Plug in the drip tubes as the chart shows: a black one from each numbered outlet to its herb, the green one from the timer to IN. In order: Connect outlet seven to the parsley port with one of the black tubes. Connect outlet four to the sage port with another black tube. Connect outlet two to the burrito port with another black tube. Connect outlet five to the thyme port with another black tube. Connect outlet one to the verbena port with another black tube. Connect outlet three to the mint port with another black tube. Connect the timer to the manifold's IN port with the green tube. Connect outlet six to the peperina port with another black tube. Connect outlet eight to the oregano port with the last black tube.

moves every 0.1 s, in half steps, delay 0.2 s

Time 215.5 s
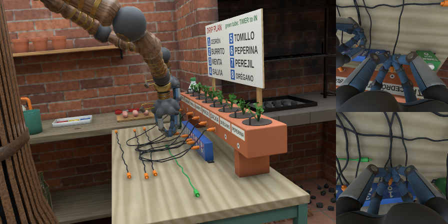C511 R497595601503599515550486585002t500490676i509500676m500511676r490498676e475475501 L502574639508599487418514555004t500513677i509501676m502489677r490502676e411466695

hold
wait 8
R502498498500496500500 L504498497
R508498498500494500500 L508498500
R516498499500490500500 L513496501
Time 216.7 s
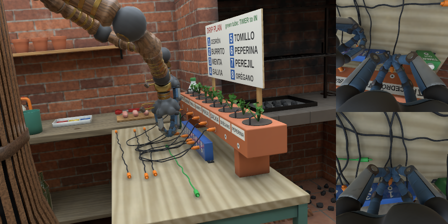C511 R497596601503599515550486586002t500490676i509500676m500511676r490498676e475475501 L503574639508599487418514555004t500513677i509501676m502489677r490502676e411466694

R520500500500488500500 L516496501500502498500
R516502501500490500500 L516500501
R513504501 L513502501
R510504500 L510502500502500500500
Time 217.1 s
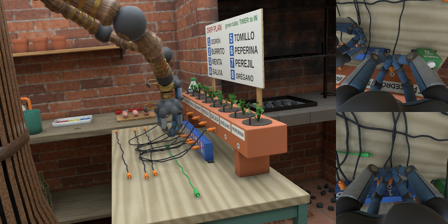C511 R501596602501599515543486589002t500490676i509500676m500511676r490498676e475475504 L506574640509599487418515556004t500513677i509501676m502489677r490502676e413466693

R508502500 L508502500
R508500498503502495500 L508500500501500496500e511498494
R508498498504504491500 L508496498502500491500
R510496498504506489500t500520486i471500477m500469476r531502476 L508494500502500489500t500489494
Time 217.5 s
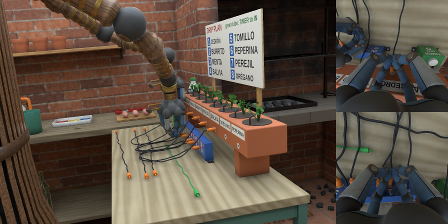C511 R503597603501599515542486590002t500490676i509500676m500511676r490498676e475475505 L509575640509599487418515556004t500513677i509501676m502489677r490502676e415466692

R512494499504508489500t500523484i468500474m500466473r534502473e502494502 L510496500501500487500t500486492i483498489m498519488r517497489
R514496499504506489500 L511498502502498489500t500483490i479498486m498523485r521497486
R514498499502504491500 L509498502502498491500t500481487i476498482m498527481r524497482
Lt500478485i472498479m498530478r528497479
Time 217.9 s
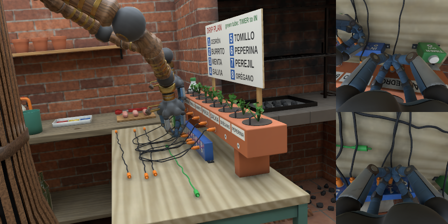C511 R505597603509598518545480587002t500490676i509500676m501511676r490498676e475474503 L510574640516598489420520556004t500513678i509502676m502489676r490503676e413466693

Lt500475483i469498476m497533475r531497476
Lt500474482i468498474m497534473r532497474
hold
L506498501
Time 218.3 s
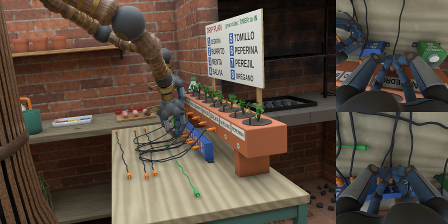C511 R505597603511598518545479587002t500489677i509500676m501511676r490497676e475475503 L511574641519598489420521556003t500513678i508503675m503490676r491503675e412466693

hold
R512496499501502496500 L508498500501500496500
R516496501503502493500 L513500501501500494500
R522498499502502489500 L517500503502500491500
R527498501503504487500 L523500503504500489500
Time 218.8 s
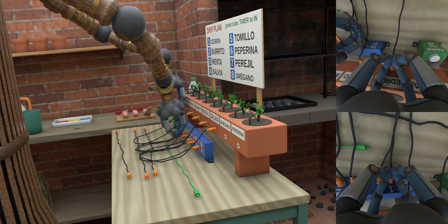C511 R505597603513597518545478586002t500489677i509499676m501511676r490497676e475475503 L511575641520597489420523556003t500514678i508503675m503491676r492504675e412467693

R523498501504504489500 L521500502502500489500
R527498501 L519498504500498490500
R527498501501502496500 L519498504501498494500t500473481
R525498501501502496500
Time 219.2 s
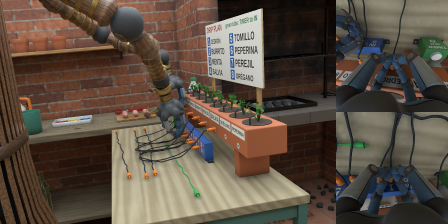C511 R507597603519596520546474585002t500488677i509499676m501510676r491496676e474476502 L513575641526596491422527556003t500514678i508504675m504491676r492504675e410468693

hold
hold
R511498496t500522485i470502477m499471477r531504476 L506498501t500475483i471496477m496530477r528496478
R499498494t500520487i474502481m499474481r527504480 L498498498t500478486i474496481m496526481r524496482
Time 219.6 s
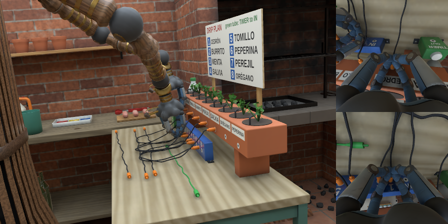C511 R507597603519596520546474585001t500488677i509498676m501509676r491496676e474476502 L513575641526596491422527556003t500514678i508504675m504491676r492505675e410468693

R497498495t500513491i482501487m499482487r519504486 L496498499t500485490i483496488m496518487r516496488
R499498496t500499498i500501497m499499497r501503497 Lt500498497i500497498m497501497r499496498
Rt500490502i512501503m499511502r489503502 L500496498t500508500i513497503m497488502r487496503
R501496496t500488503i514501504m499513503r487503503 Lt500509501i515497504m496486503r485496504
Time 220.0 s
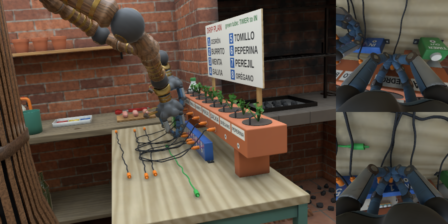C511 R506597603520596520546473585003t500488676i509499675m501511676r489497676e474476500 L512575641527596491422527556005t500514678i509503675m503490676r491504675e408469694

Ri514502505m498513504r487503504 Li515496504m496486504r485496505
R498496498t500496501m499510503r493501502 Lt500503501i508498502r489497504
R493486497t500500499i502500500r498501500e507490503 L493488497i502500500m500498501r491496503
R489474496t500501499r501500499 L487474499i499501500m501501500
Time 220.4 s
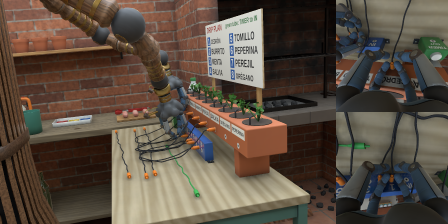C511 R506597603520596520546473585028t500477679i524500680m500524679r476500679e474476500 L512575641527596491422528556028t500523679i524499679m499475679r478501678e408469694

R484454491499500504500t500501500i498499499r501500500 L473464498499502506500i498501500m501502500e497476517
R479436486497500513500i499500500m500498500r501500500 L454462495498502511500t500499500m500502500r502501500e494470522
R481422475494502520500m500496499 L432468498497500517500i499500500r505502499e487472523
R478420466493506526500 L416476499495496524500
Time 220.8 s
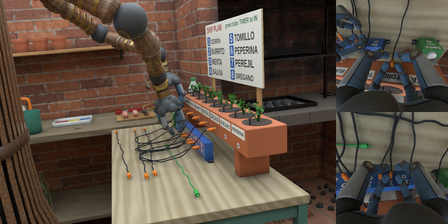C511 R503588601517597519547475585030t500478679i523500679m500527680r477500679e478471496 L507568641524597491421525556027t500523679i523500679m500476679r472498680e405464699

R478442454494518522500 L425486502496486521500
R478470445495532513500e502492461 L441496502497474517500
R477490437495542507500e495504458 L457506501501464512500
R478498435495546503500 L470510502502458508500
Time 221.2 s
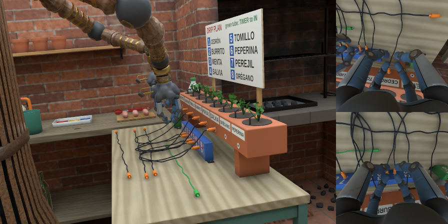C511 R498575592506599514561486578026t500478679i523500679m500524679r477500679e481466486 L491565642512599490413515546025t500522679i523500679m500477679r477500679e399462703

R478502435495546503500 L474512501503454505500
R478500435496544503500 L474510503503454504500
R478500433496544503500e481518451 L476510503503454504500e486526491
R480500433497546505500e480516453 L476510503501454506500e488524490
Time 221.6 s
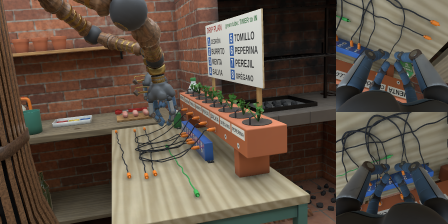C511 R494575578507599509584489553026t500478679i523500679m500524679r477500679e477470474 L485568643510599495402511515025t500522679i523500679m500477679r477500679e393469701

R480502435497546505500e476520454 L477510505501456506500e485528489
R480502435497546505500e474522454 L478510505501456504500e483530485
R482500434497544505500 L478510505501454504500e483530485
R484500434497544505500 L477510507501454506500
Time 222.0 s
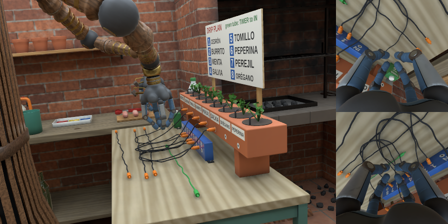C511 R490576564507600505598493520026t500478679i523500679m500524679r477500679e472474462 L480571644508600498402508480025t500522679i523500679m500477679r477500679e388475699

R482502432497546505500 L477510507501456506500
R484500432497546505500 L479510506501456504500
R484500432499544504500e463516451 L479510508501456504500
R484500432499544504500 L478510511499454504500
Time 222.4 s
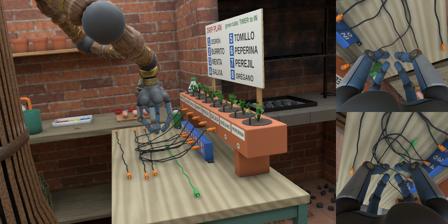C511 R486576549504600501599496485026t500478679i523500679m500524679r477500679e463479449 L475573646504600500415504447025t500522679i523500679m500477679r477500679e383482696

R486502432499544504500 L480512510499456504500e480526482
R486508433499540504500 L478516511499460504500e480524484
R486530442499530504500 L474536512498470502500e476524485
R487554450498518502500 L468558515500482502500
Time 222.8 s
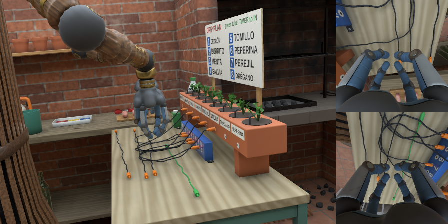C511 R483577534501600500589499454026t500478679i523500679m500524679r477500679e452482437 L471576649501600500437501422025t500522679i523500679m500477679r477500679e377488692

R487570460 L468572513
R489572468e479516496 L470574511
R494556479e488512502 L479556508500500498500
R496536491e493510506 L491536504
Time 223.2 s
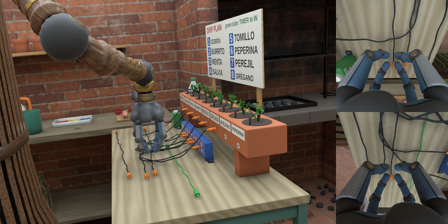C511 R481591525500600500585500447026t500478679i523500679m500524679r477500679e445487433 L464591652500600500444500417025t500522679i523500679m500477679r477500679e371493689

R497518496e499506506 L496518499
hold
hold
hold
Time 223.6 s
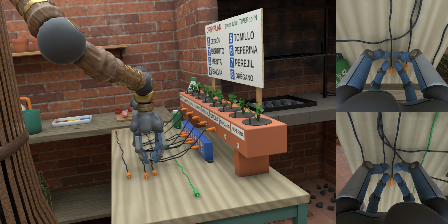C511 R481596524500600500585500447026t500478679i523500679m500524679r477500679e444488434 L463597652500600500444500417025t500522679i523500679m500477679r477500679e370494687

R499502488 L497500513
R503508477502502500500 L495504526
R508512468 L493510534500502500500
R508516468 L493514534
R504520479 L495518524
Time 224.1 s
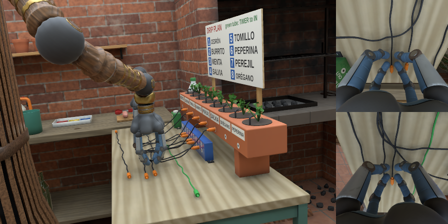C511 R481598520500600500584500446026t500478679i523500679m500524679r477500679e442487431 L463597656500600500444500417025t500522679i523500679m500477679r477500679e368493688

R498522492 L498522509e512500498
R498518498 L498518498
R498512498 L498512498
R500506498 L498506498
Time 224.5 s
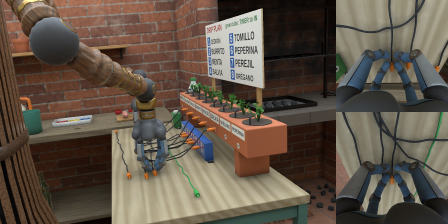C511 R482602517500600501584500446026t500478679i523500679m500524679r477500679e440488431 L462602660500600500443500418025t500522679i523500679m500477679r477500679e369493688

Rt500505500i495500500m500495500r505500500 Lt500495500i495500500m500505500r505500500
hold
Rt500505500i495500500 Lt500495500i495500500m500505500r505500500
R498506498t500505500i495500500m500495500r505500500 Lt500495500i494500500m500506500r505500500
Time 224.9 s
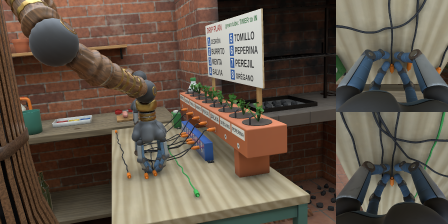C511 R482602517500600501584500446021t500480679i521500679m500521679r479500679e440488431 L462602661500600500443500418021t500520679i521500679m500479679r479500679e369493688

Ri495500500m501495500r504500500 Lt500499499i498500499m500502499r501500499
Rt500501500i499500500m501499500r501500500 Lt500495497i493500496m500507496r507500496
Rt500504498i493500497m500493497r507500497 Lt500492495i488500493m500512493r513500493
Rt500508496i488500494m500489494r512500494 Lt500490496i486500493m500514493r515500493
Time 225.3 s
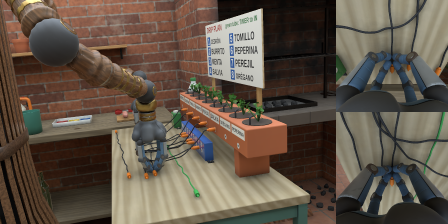C511 R482602517500600501584500446010t500486679i515500679m500516679r484500679e440489431 L462603661500600500443500418010t500515678i515500678m500485678r484500678e369494688

Rt500509495i486500492m500486492r514500492
hold
Rt500507496
Rt500507496i489500493
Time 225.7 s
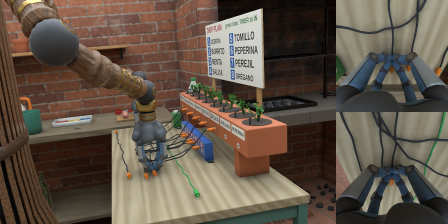C511 R482603517500600501584500446004t500489677i511500677m500513677r487500677e440489431 L462603661500600500443500418005t500512677i512500677m501487678r487500677e369494688

Lm499513493
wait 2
R500498498t500514491i479500486m500479486r521501486 L498500498t500485491i479500486m499523485r522500485
R500492498t500522484i468500475m500467475r533501475 L498492498t500477484i467500475m499534474r534500474
R498476498t500524483i466500472m500465473r535501472e509488494 L498476498t500475482i466500472m499536471r536500471
R494458499e512480487 L494458499t500480486i473499480m499529479r529500479
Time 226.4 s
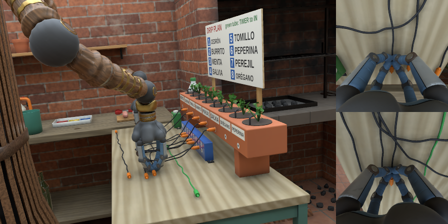C511 R482603517500600500584500446002t500490677i510500677m501512676r488499677e440488431 L462603661500600500443500418004t500512678i511500677m501488677r487500677e369493688

R482438500r533502474e506476478 L483438497500502500500t500485491i481499487m497521487r520499487
R469424498500498500500 L468424492500504500500t500488493i485499490m497517490r515498491
R453420498498494500500 L445422489500506500500t500485490i481499486m497521486r519498487
R440422498498490500500 L425424485500508502500t500482488i476499483m497525482r524498483
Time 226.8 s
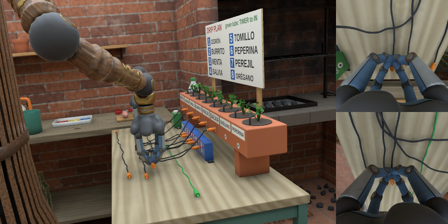C511 R480592517500600501584500446000t500491676i509501676m502511676r490498676e441483426 L460592660501600500442500418003t500512678i510501676m503489677r490502676e363489693

R431424500498488500500e501472473 L408426482500510502500t500479486i473499480m497529479r527498480e435458532
R427430503498488500500e506472478 L402430480500512502500t500477484i470499477m497532476r530498477e433452532
R435438514498482502500 L416436481500518502500t500474481i467499473m497535472r533498473
R452446526498474502500 L441446484500524502500
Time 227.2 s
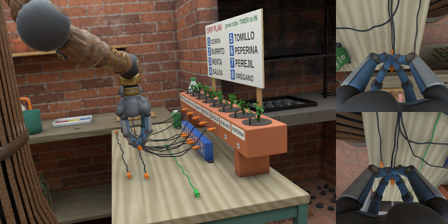C511 R467575517501600500588499453001t500491676i509500676m501511676r490499676e440477419 L443575657501600500437501422003t500512678i510501676m503489677r490502676e347480699

R475456544498466502500 L476458491501532504500
R494464557498460500500 L501466496501540504500
R503470563498456500500 L514468499500544502500
R501470563498454500500e573478564 L514468499500544500500
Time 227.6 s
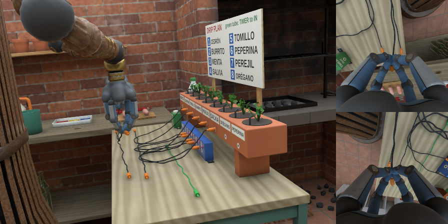C511 R458564524501600500596499473001t500491676i509500676m501511676r490499676e449474424 L433564654501600501422502437003t500512678i509501676m503489676r491502676e346471705

R501470563498454500500e571474567 L514466499500542500500
R505472562500456498500e563476566 L518468500502542500500
R518482564500456498500e557478568 L529470502502542500500
R532492565500456500500e554476570 L544472505502542500500
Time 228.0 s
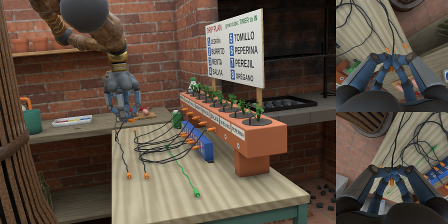C511 R459557539502600498600499508001t500491676i509501676m501511676r490498676e464469439 L437557654501600502406502466003t500512678i509501676m503489677r491502676e354461711

R542498565500456500500m499466473e550474571 L552474505502542500500
R545502566502456498500e545472570 L557474506500542500500
R544502564502456498500 L555472509500542498500
R544500564502456498500 L555472509502542498500
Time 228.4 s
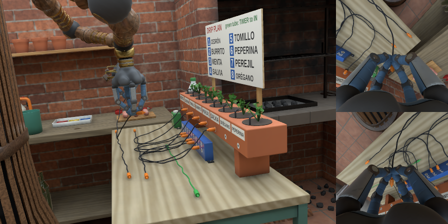C511 R467556554503600498591498541001t500491676i509501676m501511676r490498676e476463455 L447552656502600502400502499003t500512678i509501676m502489677r491502676e367452715

R542500565502456498500 L553474507502542498500
R546504562502458498500 L557476508502540498500
R544524554502464500500 L566496511500534498500e558476496
R546548543502472500500 L574520513500528498500
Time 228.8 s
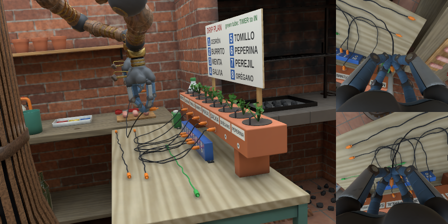C511 R477557569504600499572497569001t500491676i509501676m500511676r490498676e482458471 L460546658504600502405503531003t500512678i509501676m502489677r491502676e379444716

R546576533502480498500e496524550 L583544513500520498500
R544596523502486498500e490534549 L589562514502514498500
R543602518502490498500e483540546 L587570514502510498500
R542596516504492497500e481542545 L578570512502508498500
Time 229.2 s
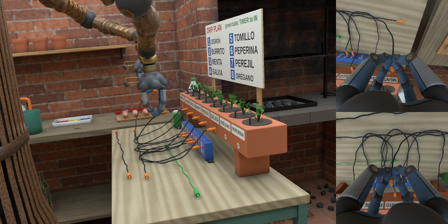C511 R488570579504600500557498582001t500491676i509501676m500511676r490498676e482462483 L478553662504600501413504549003t500512678i509501676m502489677r491502676e394446711

R537584511504494497500e480540541 L559566510
R531570504e481536537 L540560506
R522546499 L525544503502500498500
R512526499 L513526501
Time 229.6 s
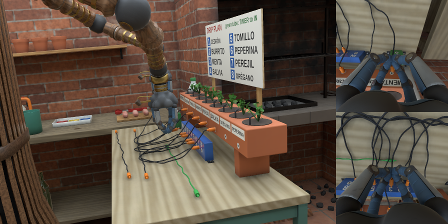C511 R498590583504600501552497586001t500491676i509501676m500511676r490498676e478470492 L494568665504600501415503553003t500512678i509501676m502489677r491502676e405454703

R505510497 L504510499
Lt500476483i470499476m498532475r530498476
R497500496 Lt500482488i477499484m498525483r523498484
Lt500487492i485499490m498518489r515498490
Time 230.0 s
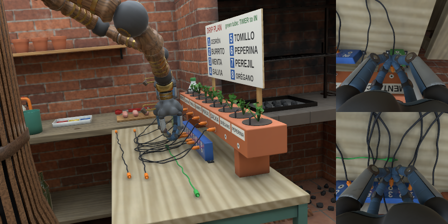C511 R501595583505600501552496585001t500491676i509501676m500511676r490498676e477472493 L497574665505600501416504553003t500512678i509501676m502489677r491502676e407457701

Lt500489494i487499492m498516491r513498492
L498498498t500488493
Li486499491m498516490
Lm498517490r514498491
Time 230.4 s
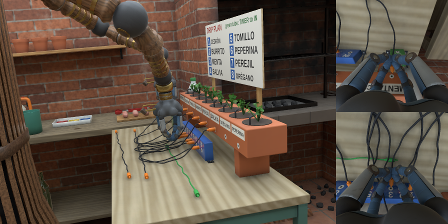C511 R500596583505600501552496585001t500491676i509501676m500511676r490498676e477472493 L497574665505600501415504553004t500513678i510501676m502489677r490502676e407457701

R502500498 L500498498
R506502499 L504498499500502500500
R510504500 L510496500500504500500
R515506501 L515496503500504500500
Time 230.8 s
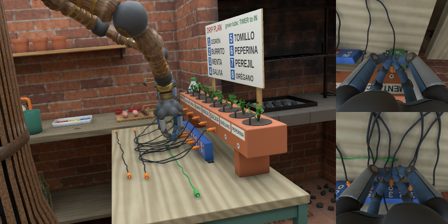C511 R501596583505600501552496585001t500491676i509501676m500511676r490498676e477473494 L498574666505600501416504554004t500513678i510501676m502489677r490502676e407457701

R515506501 L515498503500504500500
R514506499 L513498501500504498500
R512504499 L510498500502504498500
R510504500 L508500500
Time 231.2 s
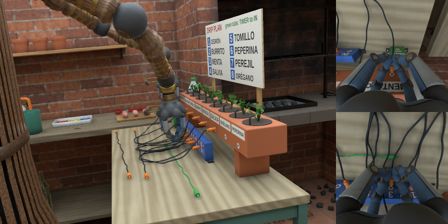C511 R505598584505600501552496585001t500491676i509501676m500511676r490498676e476473496 L501574667505600500418504557004t500513678i510501676m502489677r490502676e409457700

R508502500 L508502498500500500500
R508502500 L506502499
R506498499501500496500 L506502499502500498500
R504494499501500494500 L506500499501500496500
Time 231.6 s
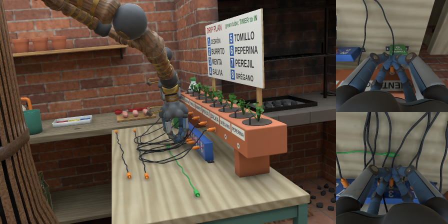C511 R507599584505600501552496585001t500491676i509501676m500511676r490498676e476474498 L503574667505600501418504557004t500513678i510501676m502489677r490502676e411457699

R506490499502500491500 L506496499502500491500
R506488499502500491500e506490501 L506494501502500489500t500487492i484499490m498518489r516498490e495498503
R510490498502502489500 L506494501501500487500t500484490i480499487m498522486r520498487
R514492499502502489500 L511496502502498489500t500481487i476499483m498526482r524498483
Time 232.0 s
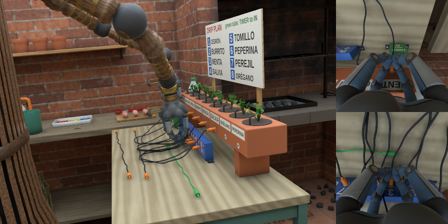C511 R507598584510599502552493585001t500491676i509500676m501511676r490498676e477473497 L504575667510599502418508557004t500513678i510501676m502489677r490502676e410458700

R512496498502502491500 L510498500502498491500t500478485i473499480m498529479r527498480
R514496497502502491500 L510496500503500493500t500475483i470498476m498532475r530497477
L508496500501500496500t500473480i467498472m497535471r533497473
Li467498473m497535472
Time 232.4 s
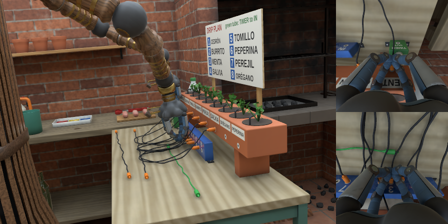C511 R508597585516599503552489584001t500490676i509500676m501511676r490498676e477473496 L505574668516599503419512557003t500513678i509502676m503490677r491503676e408458700

Lt500473481
hold
hold
R516498499501500496500 L511496502501500496500
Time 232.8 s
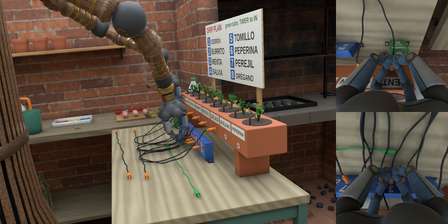C511 R508597585516599503552488584001t500490676i509500676m501511676r490498676e477473496 L506574668516599503419512557003t500513678i509502676m503490676r492503676e408458700

R520498498503500493500 L513498501501500494500
R524498497502502491500 L519498502502500489500
R524498499502502489500 L523498501501500487500
R526498499502500489500 L519498502502498489500
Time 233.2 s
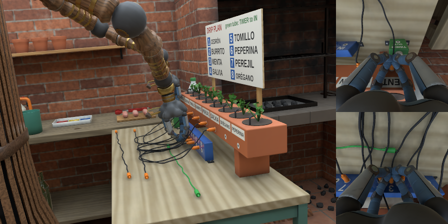C511 R510597585519598504552486584001t500490677i509500676m501511676r490497676e477473495 L507574668520598503419514557003t500513678i509502676m503490676r492503675e407459701

R528498498502500491500 L521496504
L521496502501500496500
L519498502501500496500t500472480
Lr531496474
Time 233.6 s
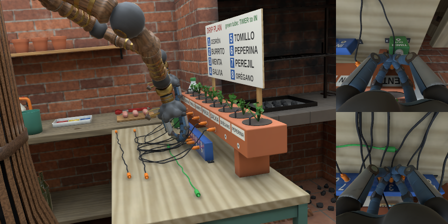C511 R510597585523597505552483584001t500489677i509499676m502510676r490496676e476473495 L508575668523597504419517557003t500514679i509503676m504491676r492504675e406460700

L517496503t500474482i470497476m496531476r529496477
Lt500477485i474497481m496526481r524496482
R524498497t500523484i470502476m498471477r530504476 L515496503t500481488i479497485m496521485r519496486
R511498496t500518488i475502482m498477483r524504482 L506496501t500485491i484496490m496516490r514496491
